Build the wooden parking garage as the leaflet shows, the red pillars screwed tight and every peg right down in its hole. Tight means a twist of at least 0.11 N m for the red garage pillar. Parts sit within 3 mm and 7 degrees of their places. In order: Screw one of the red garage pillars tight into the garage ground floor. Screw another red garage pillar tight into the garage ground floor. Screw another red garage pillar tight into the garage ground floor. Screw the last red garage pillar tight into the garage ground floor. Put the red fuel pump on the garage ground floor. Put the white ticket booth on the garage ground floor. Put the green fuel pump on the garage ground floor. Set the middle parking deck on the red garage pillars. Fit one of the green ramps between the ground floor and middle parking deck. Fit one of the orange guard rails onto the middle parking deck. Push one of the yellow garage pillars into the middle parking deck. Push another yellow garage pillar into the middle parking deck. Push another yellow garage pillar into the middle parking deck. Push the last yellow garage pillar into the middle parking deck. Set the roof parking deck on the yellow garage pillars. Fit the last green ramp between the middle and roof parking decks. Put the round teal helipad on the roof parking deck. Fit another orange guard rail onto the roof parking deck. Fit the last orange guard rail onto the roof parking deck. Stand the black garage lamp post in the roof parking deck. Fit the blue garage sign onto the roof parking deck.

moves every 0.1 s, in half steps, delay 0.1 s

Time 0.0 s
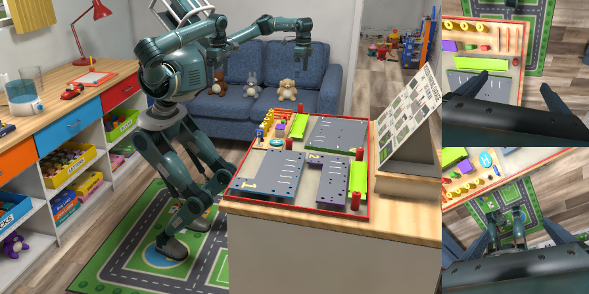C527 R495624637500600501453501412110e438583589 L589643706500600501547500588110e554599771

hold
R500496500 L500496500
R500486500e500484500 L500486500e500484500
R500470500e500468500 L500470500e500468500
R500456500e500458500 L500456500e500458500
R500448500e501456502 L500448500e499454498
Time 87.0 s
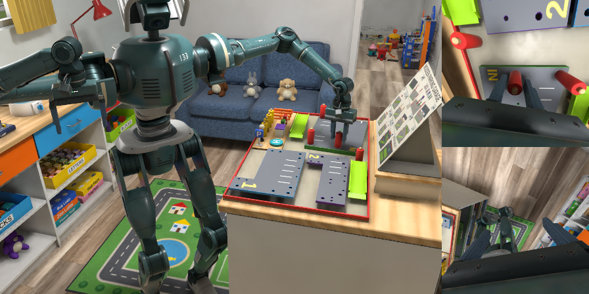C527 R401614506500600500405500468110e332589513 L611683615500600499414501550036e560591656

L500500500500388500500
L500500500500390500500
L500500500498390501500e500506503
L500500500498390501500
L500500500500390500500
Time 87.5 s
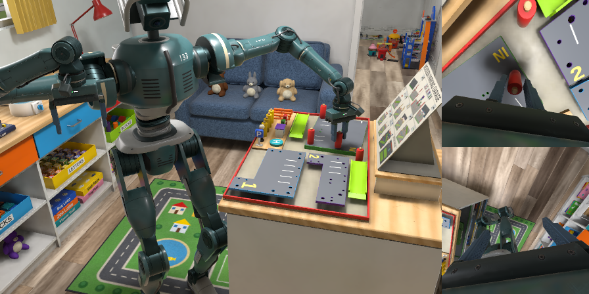C527 R401614506500600500405500468110e332589513 L611683615501600500417501445036e560592657

L498502501501390502500
L500500500500388503500
L502500499498388501500
L500500500500390500500
L500500500500390500500
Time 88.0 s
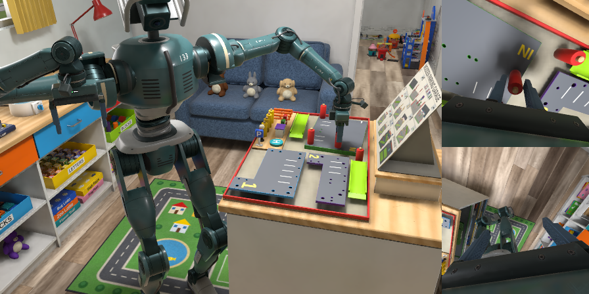C527 R401614506500600500405500468110e332589513 L611683615500600501493501400036e560592656

L500500500501390502500
L498500501500390503500
L500500500498390501500
L500500500500390500500
L500500500500390500500e500504503
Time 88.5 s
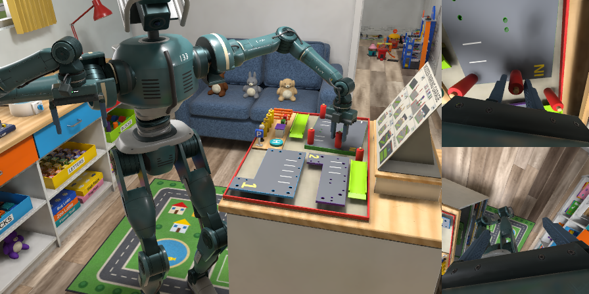C527 R401614506500600500405500468110e332589513 L611683615499600501580501441036e560591656

L500500500500388500500
L500500500498406501492
L500500500500448503500
L500500500500484500492
L499500498500498500500
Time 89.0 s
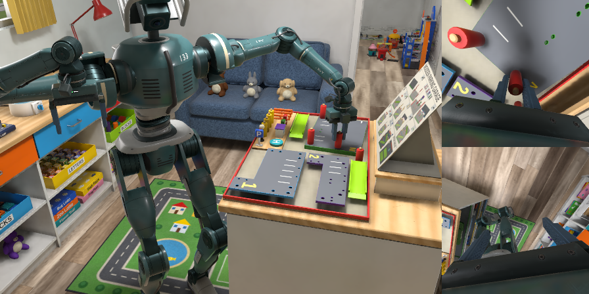C527 R401614506500600500405500468110e332589513 L611683615499600500598501519028e560592656

L497500500500500500492
hold
L497500500500518500500
L497500500501560502500
L497500500500594500500
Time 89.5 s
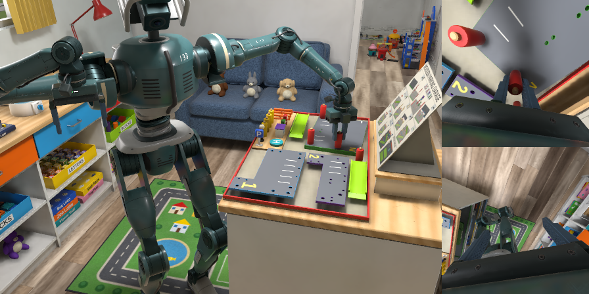C527 R401614506500600500405500468110e332589513 L611683615500600500599500517026e560592656

L497500500500608500500
L497500500502612499500
L497500500502614499500
L497500500502614499500
L497500500500612500500
